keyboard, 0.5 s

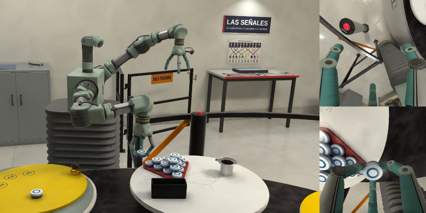R -58 643 1559, -1 100 0, -91 -1 42, 40, tips 0 -28 146, 25 14 146, -24 14 146. L 125 337 2171, 0 100 0, 2 0 -100, 142, tips 0 82 147, 71 -41 147, -71 -41 147. Base. Camera 837, 1 26 97, 100 -4 0

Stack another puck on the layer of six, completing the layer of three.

R> d82 f3 w38 q11 x15
